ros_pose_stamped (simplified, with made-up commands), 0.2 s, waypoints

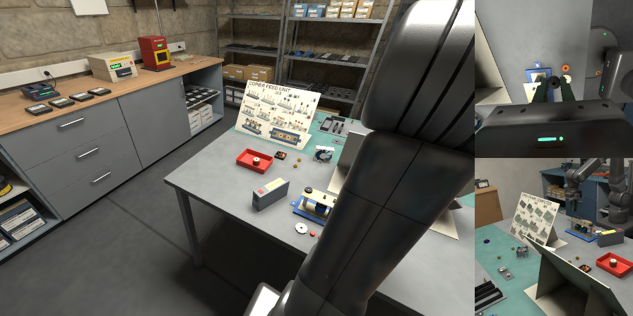R 409 -108 135, 0 -1 -100, -100 -1 0, 25. Base. Camera -97 46 625, 67 42 -60, 53 -85 0
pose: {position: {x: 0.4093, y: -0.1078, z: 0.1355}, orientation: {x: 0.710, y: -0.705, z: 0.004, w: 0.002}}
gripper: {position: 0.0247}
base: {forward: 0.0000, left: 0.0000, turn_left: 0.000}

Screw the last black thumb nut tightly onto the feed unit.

pose: {position: {x: 0.4623, y: -0.0758, z: 0.1277}, orientation: {x: 0.712, y: -0.702, z: -0.002, w: 0.000}}
gripper: {position: 0.0002}
base: {forward: 0.0000, left: -0.0004, turn_left: 0.000}
